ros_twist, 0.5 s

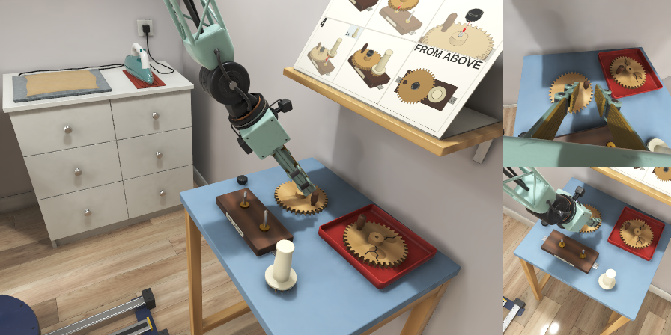R 961 -392 98, 59 -18 -79, -29 -96 0, 42. Camera 448 -948 594, 46 71 -53, 86 -50 6

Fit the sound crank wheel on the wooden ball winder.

twist: {linear: {x: 0.061, y: -0.015, z: -0.076}, angular: {x: 0.02, y: 0.07, z: 0.01}}
gripper: {position: 0.030}
